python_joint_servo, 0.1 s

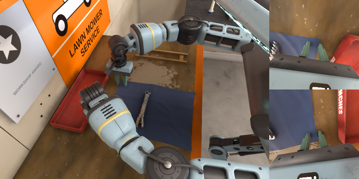R joints 128 11 -99 48 -78 85 -54, 676 -111 860, 1 7 -100, 100 0 1, 28. L joints 125 14 -90 53 94 -88 -50, 667 118 860, 1 -8 -100, 100 1 0, 28. Torso joints 317. Base. Camera 420 443 1518, 21 -61 -76, -96 -27 -5
right.servo_j([2.236, 0.189, -1.722, 0.838, -1.363, 1.482, -0.936])
right.gripper.move(0.028)
left.servo_j([2.177, 0.249, -1.569, 0.931, 1.648, -1.541, -0.879])
left.gripper.move(0.028)
torso.move(0.317)
base.move(0.000, 0.000, 0.000)

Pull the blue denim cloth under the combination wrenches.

right.servo_j([2.230, 0.192, -1.725, 0.844, -1.366, 1.475, -0.933])
left.servo_j([2.168, 0.253, -1.570, 0.939, 1.643, -1.533, -0.876])
